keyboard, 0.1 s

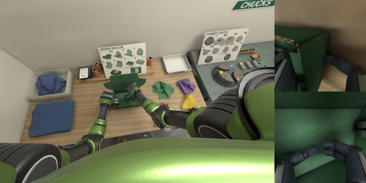R -68 980 383, -39 92 -4, -91 -39 -14, 10, tips 0 -13 128, 12 14 130, -12 14 130. L -197 979 336, 38 91 17, -91 40 -9, 4, tips 0 16 128, 12 -6 131, -12 -6 130. Base. Camera 1787, 0 91 42, 100 0 0

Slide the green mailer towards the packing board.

R> z25 L> x4 B 9 -5 0.1
